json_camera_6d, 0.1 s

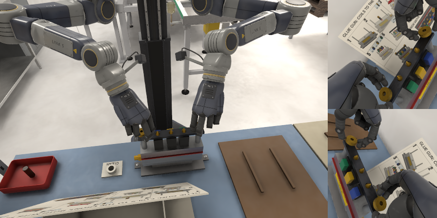R -65 65 589, 3 72 69, 67 50 -55, 30, tips 15 24 124, 23 69 125, 6 69 125, -10 40 64, -21 39 58. L 106 47 597, 5 72 69, 34 -66 67, 30, tips 15 -24 124, 24 -69 126, 7 -70 125, -10 -41 64, -22 -40 58. Base. Camera 1483, -4 -72 -69
{"right": {"position": [-0.065, 0.065, 0.589], "rotation": [0.743, -0.479, 0.468, 0.669, 0.496, -0.554], "gripper": 0.030, "thumb": [0.015, 0.024, 0.124], "index": [0.023, 0.069, 0.125], "middle": [0.006, 0.069, 0.125], "ring": [-0.010, 0.040, 0.064], "little": [-0.021, 0.039, 0.058]}, "left": {"position": [0.106, 0.047, 0.597], "rotation": [-0.938, -0.205, 0.281, 0.345, -0.660, 0.668], "gripper": 0.030, "thumb": [0.015, -0.024, 0.124], "index": [0.024, -0.069, 0.126], "middle": [0.007, -0.070, 0.125], "ring": [-0.010, -0.041, 0.064], "little": [-0.022, -0.040, 0.058]}, "base": [0.000, 0.000, 0.000]}

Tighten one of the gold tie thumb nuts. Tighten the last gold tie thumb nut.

{"right": {"position": [-0.065, 0.066, 0.588], "rotation": [0.507, -0.610, 0.609, 0.861, 0.324, -0.393], "gripper": 0.030, "thumb": [0.015, 0.024, 0.124], "index": [0.023, 0.069, 0.125], "middle": [0.006, 0.069, 0.125], "ring": [-0.010, 0.040, 0.066], "little": [-0.021, 0.039, 0.059]}, "left": {"position": [0.105, 0.047, 0.596], "rotation": [-0.998, 0.002, 0.067, 0.047, -0.692, 0.720], "gripper": 0.030, "thumb": [0.015, -0.024, 0.124], "index": [0.024, -0.069, 0.126], "middle": [0.007, -0.070, 0.125], "ring": [-0.010, -0.041, 0.065], "little": [-0.021, -0.040, 0.058]}, "base": [0.000, 0.000, 0.000]}
